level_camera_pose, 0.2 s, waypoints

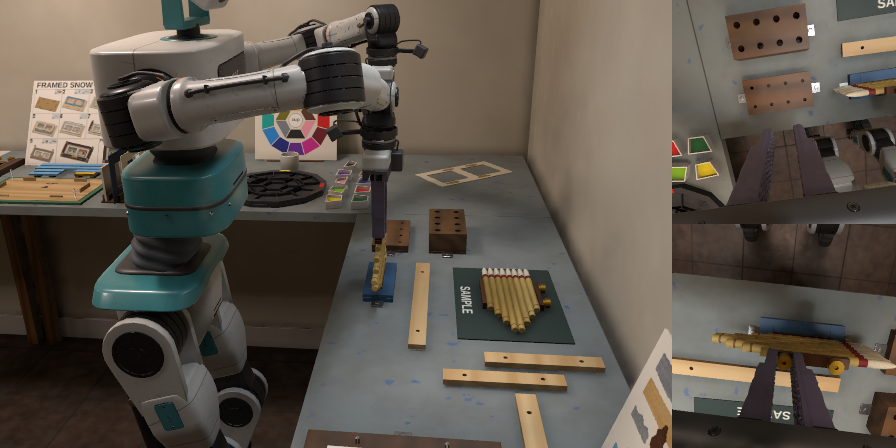R 71 491 1203, 0 100 0, 17 0 98, 17. L 95 379 1467, 0 100 0, -13 0 -99, 24. Base. Camera 628, -1 37 93, 100 3 0
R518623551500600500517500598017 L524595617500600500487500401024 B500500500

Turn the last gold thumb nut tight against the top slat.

R518623551500600500560500580000
